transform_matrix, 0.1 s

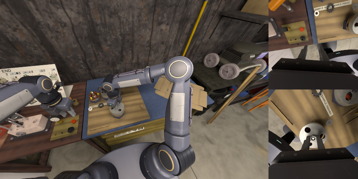R 413 4 115, 0 0 -100, 87 -50 0, 23. L 372 256 204, 0 0 -100, -25 -97 0, 40. Base. Camera 49 -20 666, 65 -18 -74, -27 -96 0
right matrix: 0.496 0.869 0.000 0.413 0.869 -0.496 -0.002 0.004 -0.002 0.001 -1.000 0.115; gripper: 0.023
left matrix: 0.967 -0.254 -0.001 0.372 -0.254 -0.967 -0.004 0.256 0.000 0.004 -1.000 0.204; gripper: 0.040
base: 0.000 0.000 0.000

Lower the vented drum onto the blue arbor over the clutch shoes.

right matrix: 0.495 0.869 -0.001 0.413 0.869 -0.495 -0.002 0.004 -0.002 0.000 -1.000 0.105; gripper: 0.017
